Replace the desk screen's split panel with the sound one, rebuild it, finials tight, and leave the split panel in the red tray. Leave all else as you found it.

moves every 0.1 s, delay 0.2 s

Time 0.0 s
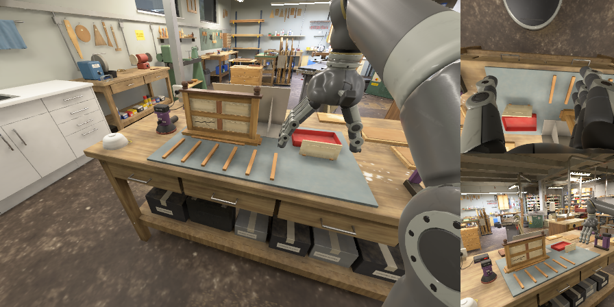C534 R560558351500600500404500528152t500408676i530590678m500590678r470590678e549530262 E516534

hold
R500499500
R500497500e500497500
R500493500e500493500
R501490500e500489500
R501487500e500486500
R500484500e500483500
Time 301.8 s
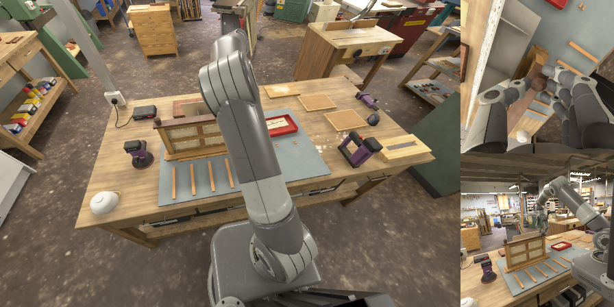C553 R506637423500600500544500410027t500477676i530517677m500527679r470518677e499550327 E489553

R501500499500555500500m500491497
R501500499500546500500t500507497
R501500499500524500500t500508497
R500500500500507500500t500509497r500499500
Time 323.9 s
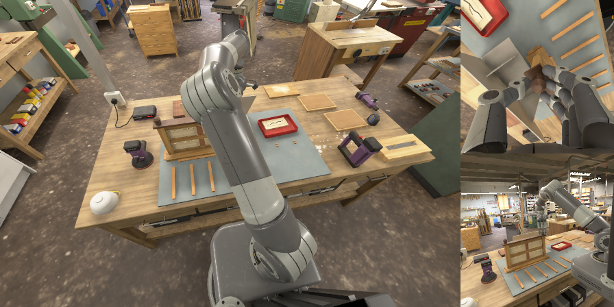C553 R506638423500600500457500410027t500476676i530518677m500526679r470517677e491554327 E489553

Rt500507498m500490497r500501500
Rt500503499m500496499r500501500
Rt500499500i500501500m500501500
Rt500498500i500502500m500502500r500502500
Rt500497500i500504500m500503500r500503500
Rt500496500i500505500m500504500r500505500
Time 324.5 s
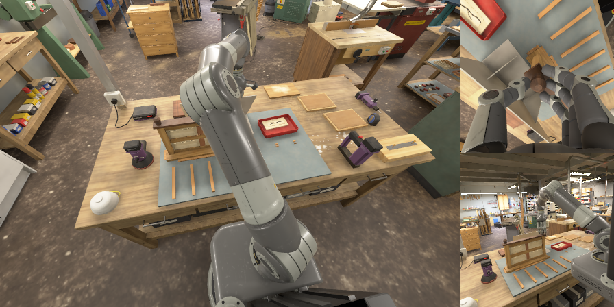C553 R506638423500600500455500411029t500475676i530517677m500527679r470517677e491554327 E489553

Rt500491500i500511501m500507499r500512501
Rt500493500i500511501m500504499r500512501
Rm500501499
Ri500505501
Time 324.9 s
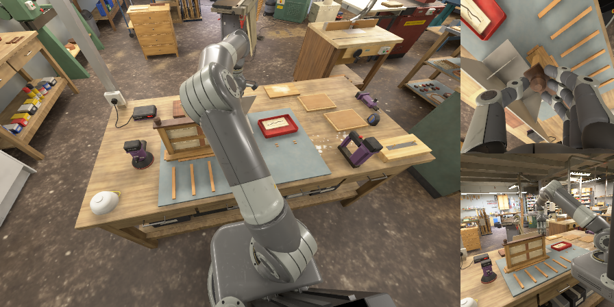C553 R506638423500600500455500411040t500469676i530525677m500532679r470525677e491554327 E489553

R500499500
R500494500e497501499
R500488500r500501500e493503498
R501480496e491502495
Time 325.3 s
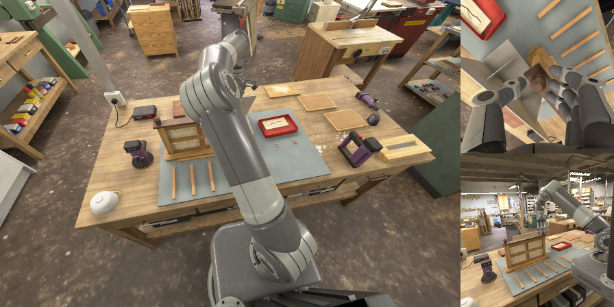C553 R506637423500600500455500411043t500466676i530531678m500533678r470531678e490554327 E489553

R502475490t500498500i500503500m500501500r500503501e493497490
R505478478t500489500i500511500m500510500r500511501e495487479
R507485465t500484500i500516500m500515500r500516500e490484470
R509489457e489482463
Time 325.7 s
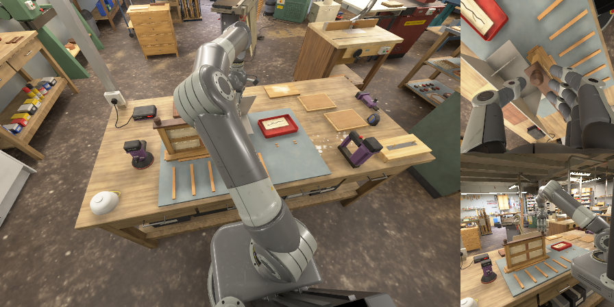C553 R507629420500600500455500411044t500465676i530533678m500533678r470533678e487552321 E489553

R509490453e487484461
R510490454e490486461
R509490457e488491465
R507492467e490496474
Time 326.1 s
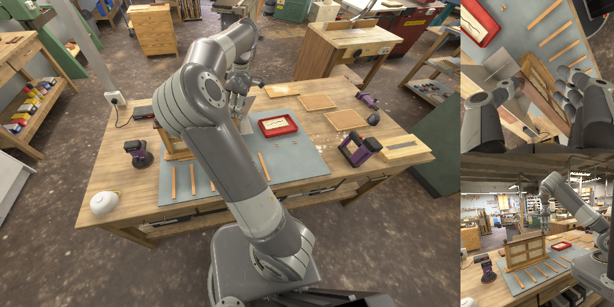C553 R510624404500600501455500411071t500452676i530547678m500546678r470547678e483546309 E489553

R504495479e495497484
R503498490
R502500497
hold
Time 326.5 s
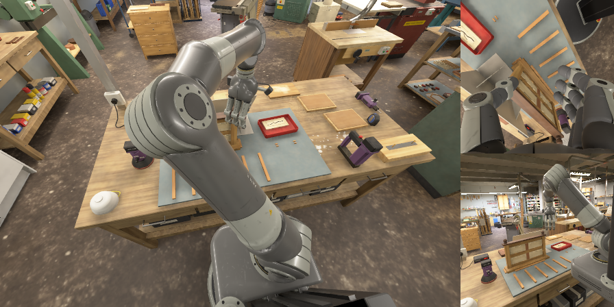C553 R513620390500600501455501411073t500450676i530548678m500547678r470548678e480543296 E489553

hold
R500500500500500500500
hold
hold
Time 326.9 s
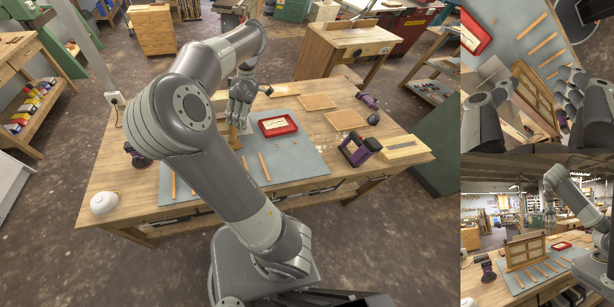C553 R514621389500600500455500411073t500450676i530548678m500547678r470548678e480543296 E489553

hold
hold
hold
hold
